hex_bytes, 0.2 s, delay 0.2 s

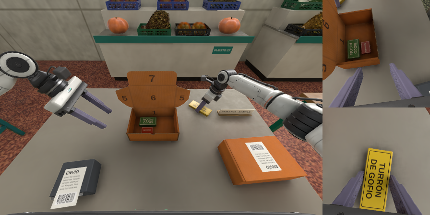R 249 537 488, -18 97 16, 67 0 74, 60. L -225 365 274, 52 86 0, 0 0 -100, 64. Base. Head 0 48. Camera 554, 0 74 67, 100 0 0

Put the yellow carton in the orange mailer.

80080080080080080092D800800800800800800806800800800800800
